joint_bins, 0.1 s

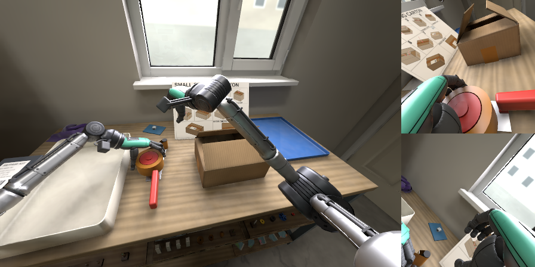R joints 63 24 -38 112 26 -75 30, 608 -26 240, 42 17 -89, 82 33 46, 48, tips 15 15 124, 21 78 126, 4 78 125, -12 79 122, -28 81 109. L joints 64 34 -50 75 97 -69 -39, 578 88 38, -18 -25 -95, -42 90 -16, 96, tips -4 22 116, 22 -104 122, 3 -104 122, -14 -101 120, -32 -92 107. Torso joints 188. Base. Head -12 26. Camera 177 -19 468, 78 -19 -60, -21 -98 4

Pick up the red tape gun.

128 128 128 128 128 128 128 128 128 128 128 128 128 128 128 128 128 128 128 128 128 128 128 128 128 128 128 128 128 128 255 128 128 128 128 128 128 128 128 128 128 128 128 130 133 129 128 128 128 128 128 128
